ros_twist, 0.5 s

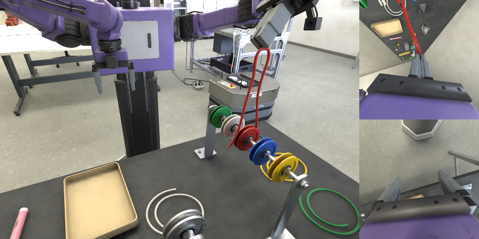R 349 -82 965, 0 0 -100, 0 100 0, 94. L 700 189 1173, 43 -68 -59, 88 17 45, 3. Camera 1030 -42 1242, -82 21 -52, 25 97 1

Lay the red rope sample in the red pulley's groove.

right_twist: {linear: {x: 0.000, y: 0.000, z: 0.000}, angular: {x: 0.00, y: 0.00, z: 0.00}}
right_gripper: {position: 0.094}
left_twist: {linear: {x: 0.009, y: -0.003, z: -0.134}, angular: {x: -0.05, y: 0.32, z: 0.00}}
left_gripper: {position: 0.000}
